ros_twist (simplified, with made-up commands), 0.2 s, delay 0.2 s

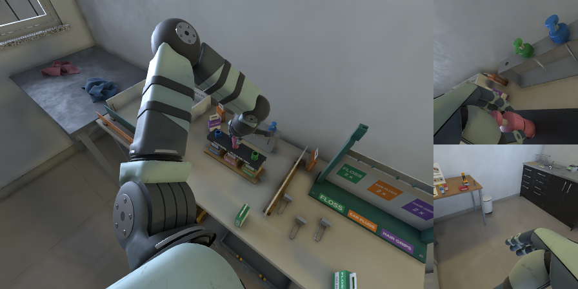R 468 -372 1325, 64 -26 -73, -57 -79 -21, 81, tips 13 -10 103, 18 89 104, 3 90 105, -11 90 102. L 418 439 967, -3 1 -100, -45 -89 0, 24, tips 13 -20 104, 17 -56 105, 3 -57 105, -10 -52 102. Base. Head 58 50. Camera 95 67 1515, 34 54 -77, 85 -53 0

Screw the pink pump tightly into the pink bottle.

right_twist: {linear: {x: 0.000, y: 0.000, z: 0.000}, angular: {x: 0.00, y: 0.00, z: 0.00}}
right_gripper: {position: 0.081}
right_thumb: {thumb_x: 0.000, thumb_y: 0.000, thumb_z: 0.000}
right_index: {index_x: 0.000, index_y: 0.000, index_z: 0.000}
right_middle: {middle_x: 0.000, middle_y: 0.000, middle_z: 0.000}
right_ring: {ring_x: 0.000, ring_y: 0.000, ring_z: 0.000}
left_twist: {linear: {x: -0.005, y: -0.002, z: -0.028}, angular: {x: 0.00, y: 0.00, z: 0.00}}
left_gripper: {position: 0.009}
left_thumb: {thumb_x: 0.000, thumb_y: 0.000, thumb_z: 0.000}
left_index: {index_x: 0.000, index_y: 0.000, index_z: 0.000}
left_middle: {middle_x: 0.000, middle_y: 0.000, middle_z: 0.000}
left_ring: {ring_x: 0.000, ring_y: 0.000, ring_z: 0.000}
cmd_vel: {linear: {x: 0.000, y: 0.000}, angular: {z: 0.00}}
head: {pan: 0.00, tilt: 0.00}
